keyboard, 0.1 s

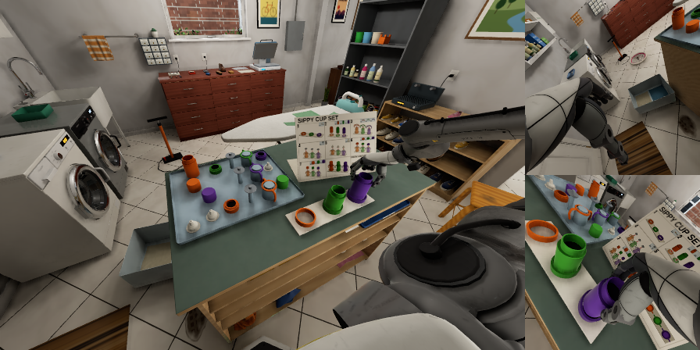R 409 472 526, 0 100 0, -76 0 65, 56, tips 13 15 134, 25 87 135, 7 87 135, -11 47 60. L -636 326 9, 0 100 0, 46 0 -89, 104, tips 9 10 133, 25 -112 135, 6 -113 135, -11 -113 131. Base. Head -27 40. Camera 577, 0 64 76, 100 0 0

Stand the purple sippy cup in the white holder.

R> f3 x15
